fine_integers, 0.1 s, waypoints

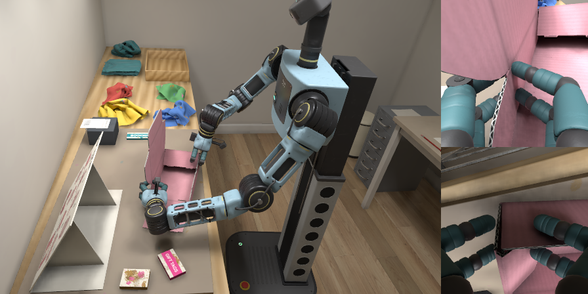R 396 -39 848, 24 5 -97, 11 99 7, 35, tips 19 -25 110, 19 26 110, -19 25 109, -19 -25 109. L 547 130 860, 20 -95 -25, -98 -16 -15, 0, tips 19 3 124, 19 -9 129, -19 -6 128, -19 7 126. Base. Camera 403 1037 1669, -8 -82 -57, -100 4 8
39566,-3913,84837,1709,28919,886,3489,1857,-2527,10970,1857,2582,11009,-1857,2453,10867,-1857,-2511,10935,54693,13008,85955,14809,-14146,13076,0,1883,309,12418,1857,-882,12856,-1857,-560,12781,-1857,696,12646,0,0,0

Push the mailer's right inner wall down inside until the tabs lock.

39294,-4102,83996,2009,30644,-1435,3553,1857,-2561,10944,1857,2603,11057,-1857,2664,10980,-1857,-2497,11024,54786,12953,85165,14859,-14133,12949,0,1808,-938,11666,1857,2356,10425,-1857,2358,10609,-1857,-2267,10537,2,-10,-2
